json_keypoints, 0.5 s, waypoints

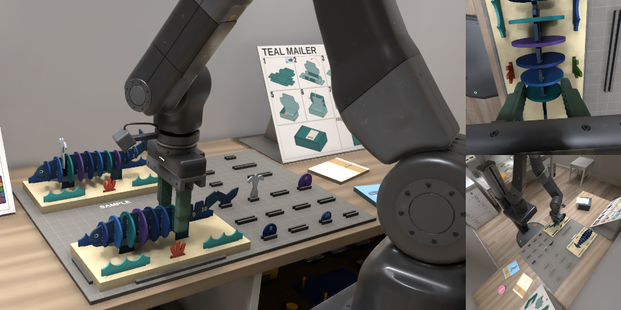R 466 46 68, 0 0 -100, 99 -16 0, 44. Base. Camera -161 562 487, 65 -67 -35, -69 -72 9
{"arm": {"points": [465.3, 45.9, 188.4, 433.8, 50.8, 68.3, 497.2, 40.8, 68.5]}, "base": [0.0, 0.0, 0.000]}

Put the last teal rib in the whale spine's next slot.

{"arm": {"points": [465.4, 45.9, 187.1, 426.6, 52.0, 67.0, 504.8, 39.6, 67.2]}, "base": [-0.1, 0.1, 0.000]}
